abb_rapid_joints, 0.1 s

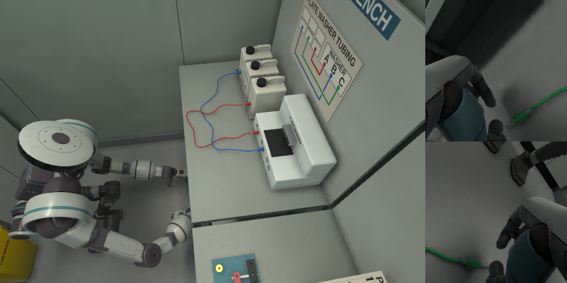R joints 79 18 -74 60 86 -77 -147, 579 -12 63, 2 31 -95, -99 15 3, 11, tips 24 36 133, 26 81 135, 9 54 92. L joints 37 13 -10 85 -21 -42 24, 646 316 63, 2 31 -95, -100 -4 -3, 12, tips 24 -36 133, 26 -81 135, 8 -55 93. Torso joints 102. Base. Camera 721 -618 1894, 10 55 -83, 98 -18 -1
T_ROB_R: MoveAbsJ [79.3,18.4,-74.5,59.7,86.0,-77.1,-146.7], vmax, fine, tool0;
T_ROB_R: g_MoveTo 11.2;
T_ROB_R: Set_thumb [24.2,36.0,133.2];
T_ROB_R: Set_index [26.1,80.8,135.0];
T_ROB_R: Set_middle [8.8,54.4,92.5];
T_ROB_L: MoveAbsJ [36.6,13.4,-9.7,85.3,-21.3,-42.0,23.8], vmax, fine, tool0;
T_ROB_L: g_MoveTo 11.6;
T_ROB_L: Set_thumb [24.1,-35.8,133.3];
T_ROB_L: Set_index [25.9,-81.1,135.2];
T_ROB_L: Set_middle [8.2,-54.5,92.7];
Set_torso [102.1];
Set_base [0.0,0.0,0.0];

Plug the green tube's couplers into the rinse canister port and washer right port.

T_ROB_R: MoveAbsJ [78.9,16.4,-74.2,54.4,86.0,-76.6,-150.2], vmax, fine, tool0;
T_ROB_R: Set_thumb [24.1,36.0,133.2];
T_ROB_R: Set_index [25.8,81.1,134.9];
T_ROB_R: Set_middle [8.8,54.7,92.7];
T_ROB_L: MoveAbsJ [37.6,12.1,-9.8,81.5,-22.8,-38.9,24.8], vmax, fine, tool0;
T_ROB_L: g_MoveTo 11.4;
T_ROB_L: Set_index [25.8,-81.0,135.1];
T_ROB_L: Set_middle [8.0,-54.7,92.9];
Set_base [0.1,0.0,0.0];
